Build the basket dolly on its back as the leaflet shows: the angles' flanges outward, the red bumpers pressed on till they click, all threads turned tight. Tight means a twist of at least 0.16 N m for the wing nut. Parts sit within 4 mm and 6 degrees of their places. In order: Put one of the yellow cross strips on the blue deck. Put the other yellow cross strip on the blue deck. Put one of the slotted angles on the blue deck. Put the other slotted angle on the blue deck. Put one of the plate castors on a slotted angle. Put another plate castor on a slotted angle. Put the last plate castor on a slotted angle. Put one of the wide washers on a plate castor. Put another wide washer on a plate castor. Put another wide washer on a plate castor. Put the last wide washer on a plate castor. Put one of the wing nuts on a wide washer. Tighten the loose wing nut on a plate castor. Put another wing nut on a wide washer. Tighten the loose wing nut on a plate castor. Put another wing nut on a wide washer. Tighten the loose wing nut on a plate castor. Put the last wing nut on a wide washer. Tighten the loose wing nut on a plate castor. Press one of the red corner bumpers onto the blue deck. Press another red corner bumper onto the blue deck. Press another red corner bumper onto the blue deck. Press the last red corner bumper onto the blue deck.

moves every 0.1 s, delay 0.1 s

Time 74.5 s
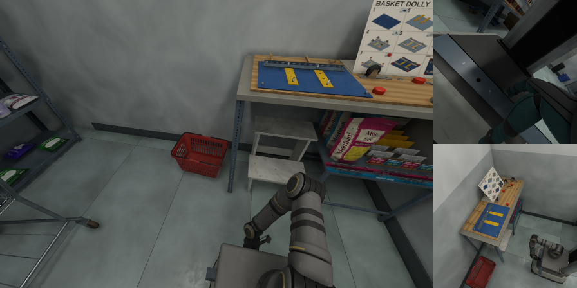C545 R536734279500600500486500401081t513489603i515592603m505589606e565614312 E511545

R500500498
hold
hold
R496501494
R493503488500501500500
R493508488
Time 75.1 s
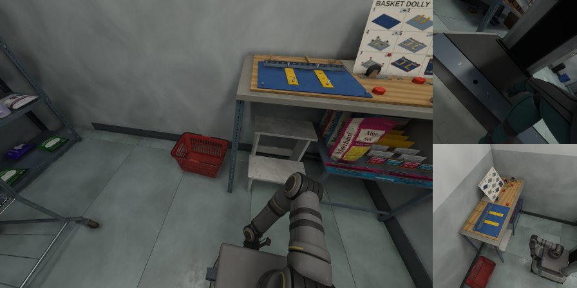C545 R535734277500600500486500401081t513489603i515592603m505589606e564615312 E511545

R497512493
R500513500
R501510505
R502506511500501500500
R502502514
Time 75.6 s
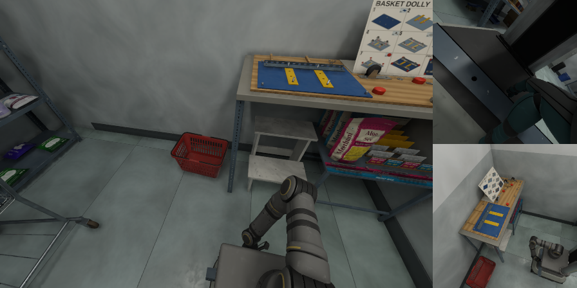C545 R534739276500600500485500401081t513489603i515592603m505589606e562619313 E511545

R503500516
R503500518501501500500
R503500519
R503500518i501498501m501495500
R503500518500501500500i501497501
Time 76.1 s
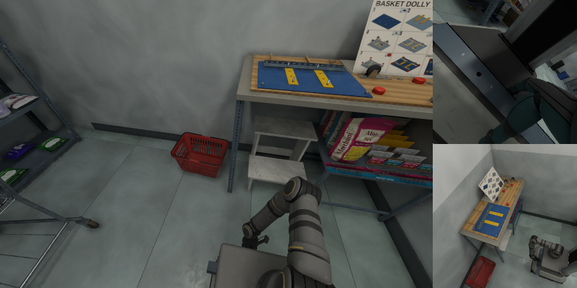C545 R535739283500600500483500401081t513489603i515593602m505593605e565620312 E511545

R503500516i502496502m501494501
R502500512i502496502
Ri502495501m501495501
Ri503494502m501495501
Ri504494502
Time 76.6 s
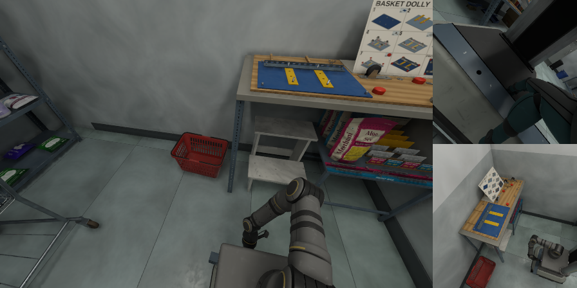C545 R536739288500600499483499402081t513489603i517590603m506590605e567620311 E511545

Ri505495502m500496501
Ri505494502
Ri504494502
Rm499497501
R501500501501500500500
hold
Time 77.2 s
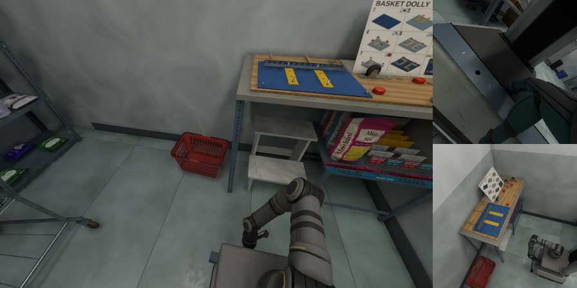C545 R536739288500600499482499402081t513489603i523589604m506588606e567620311 E511545

Ri500494502m499498500
Rm499499500
R502500500501501500500i500494501
R506500497501502500500i499494501
R510500496501502500500i499495501m500500499
R511500500i499496501m500501500
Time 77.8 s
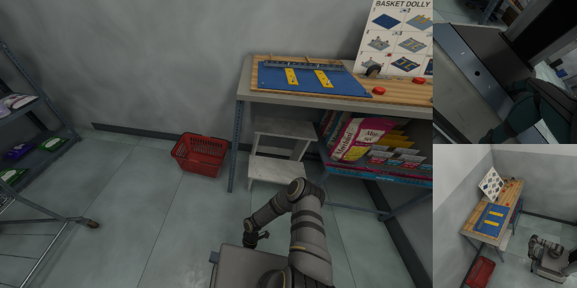C545 R537739287500600500481500402081t513489603i522587605m505588606e567620311 E511545

R510500505i499495501m501502500
R507500510i499494501
R505500513i499492502
R504500515i499491502
R503500515i499490503
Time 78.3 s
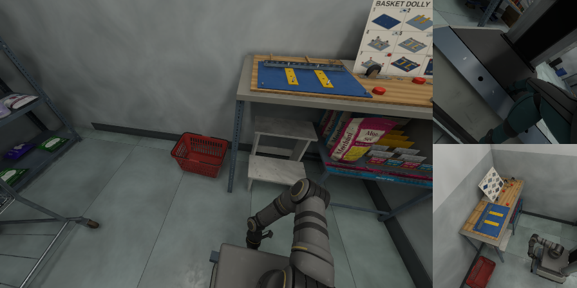C545 R540739289500600500480500402081t513489603i521587604m506589606e570619310 E511545

R503501515i499488503
R502501513i499488503
hold
R501500505
hold
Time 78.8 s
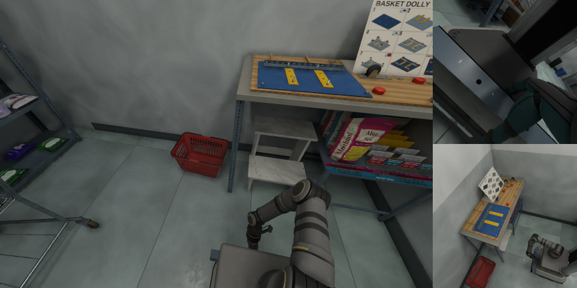C545 R541739294500600500480500402081t513489603i520585606m506589606e571620309 E511545

Ri498489502
hold
Ri499490501
Ri499491501
hold
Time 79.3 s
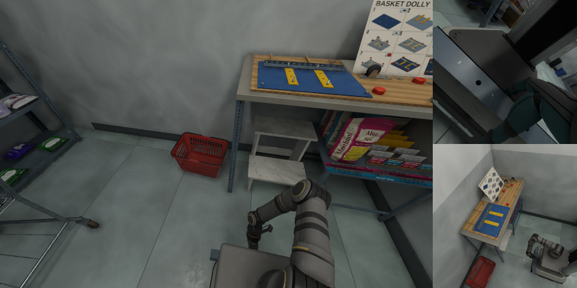C545 R541739294500600500480500402081t513489603i519583606m506589606e571620309 E511545

hold
hold
hold
Ri499492501
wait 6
Ri500492502
hold
hold
hold
Ri499492501
Ri499493501
hold
hold
Ri499494501
hold
hold
hold
hold
Ri500494501
hold
hold
hold
R496501499
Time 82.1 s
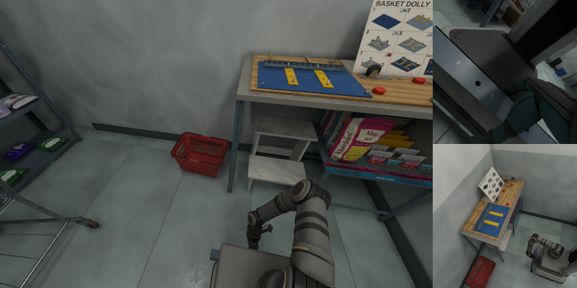C545 R541739294500600500480500402081t513489603i520582606m506589606e571620309 E511545

R491501498
R486501498
R485501501i499495501
R490500505
R496500509
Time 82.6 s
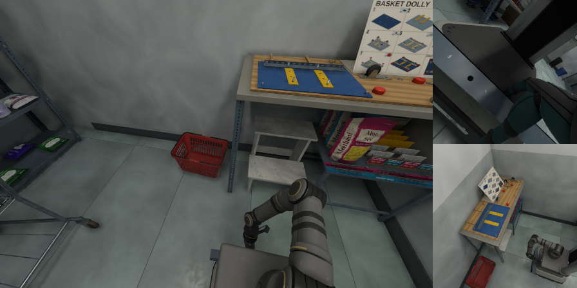C545 R537740294500600500480500402081t513489603i520580607m506589606e568620310 E511545

R501500511i499497500
R502500512
R503500512
R503500511
R502500507i499494501
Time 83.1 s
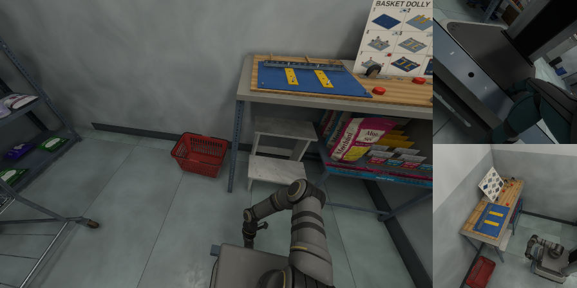C545 R537740298500600500480500402081t513489603i519582606m506589606e568621310 E511545

Ri500494501
hold
Ri501493501
hold
hold
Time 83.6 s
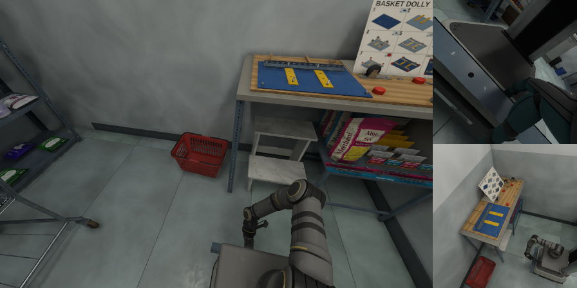C545 R537740299500600500480500402081t513489603i519581606m506589606e568621310 E511545

Ri500493501
hold
hold
hold
hold
hold
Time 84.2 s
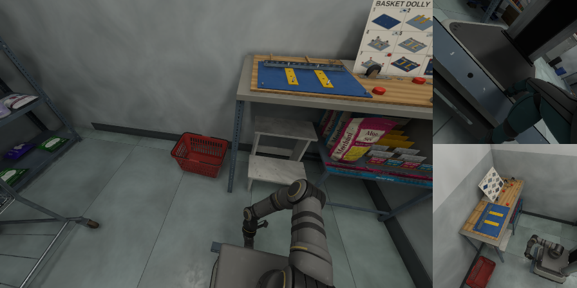C545 R537740299500600500480500402081t513489603i519579606m506589606e568621310 E511545

Ri501495501
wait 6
Ri500495501
hold
hold
hold
hold
Ri500496501
hold
Ri500496500
Ri500497500
Ri500498500
hold
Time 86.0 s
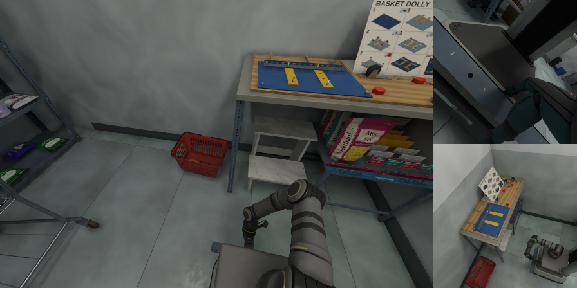C545 R537740299500600500480500402081t513489603i519580606m506589606e568621310 E511545

hold
R501500497497500500500
R502500494494500501500
R503501494490500501500
R504502496487499502500i501506499
R504504497484500502500i501510498
R503505498483500503500i500509498
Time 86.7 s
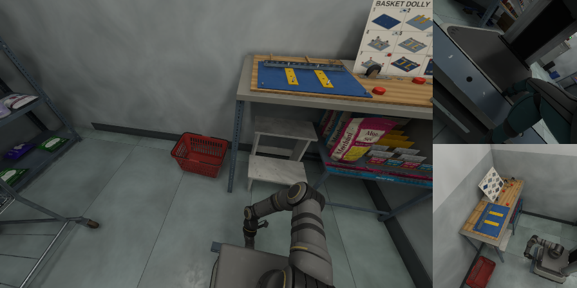C545 R538740297499599490480490402081t513489603i520579606m506589606e568625310 E511545

R502504498484500503500i500505499
R502503499487500502500
R502502499491500501500i500501500
R501502499494500501500
hold
